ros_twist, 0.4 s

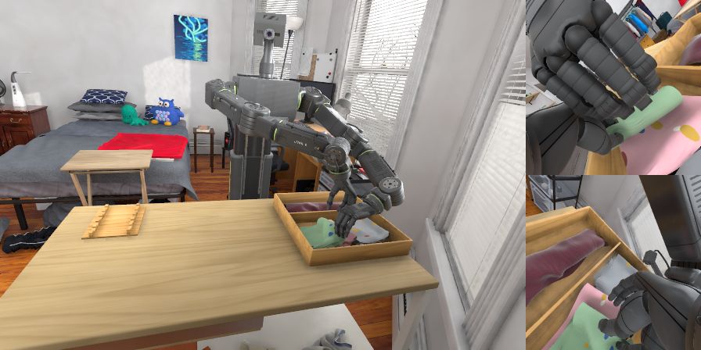R 553 138 99, 4 -31 -95, -1 95 -31, 30, tips 13 18 105, 18 61 105, 4 60 105, -11 60 102, -23 62 91. L 630 123 56, 10 -35 -93, 0 94 -35, 2, tips 14 -33 104, 19 -47 106, 3 -48 106, -11 -46 103, -25 -50 93. Base. Camera 1226 -319 499, -89 26 -37, 25 96 8

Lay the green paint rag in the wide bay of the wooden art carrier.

right_twist: {linear: {x: -0.004, y: -0.002, z: 0.002}, angular: {x: 0.07, y: -0.01, z: -0.01}}
right_gripper: {position: 0.029}
right_thumb: {thumb_x: 0.000, thumb_y: 0.000, thumb_z: 0.000}
right_index: {index_x: 0.000, index_y: 0.000, index_z: 0.000}
right_middle: {middle_x: 0.000, middle_y: 0.000, middle_z: 0.000}
right_ring: {ring_x: 0.000, ring_y: 0.000, ring_z: 0.000}
right_little: {little_x: 0.000, little_y: 0.000, little_z: 0.000}
left_twist: {linear: {x: 0.000, y: 0.025, z: 0.000}, angular: {x: 0.07, y: 0.00, z: 0.00}}
left_gripper: {position: 0.030}
left_thumb: {thumb_x: 0.000, thumb_y: 0.028, thumb_z: 0.003}
left_index: {index_x: 0.000, index_y: -0.022, index_z: 0.001}
left_middle: {middle_x: 0.002, middle_y: -0.016, middle_z: 0.000}
left_ring: {ring_x: 0.002, ring_y: -0.016, ring_z: -0.003}
left_little: {little_x: 0.003, little_y: -0.009, little_z: -0.003}
cmd_vel: {linear: {x: 0.000, y: 0.000}, angular: {z: 0.000}}
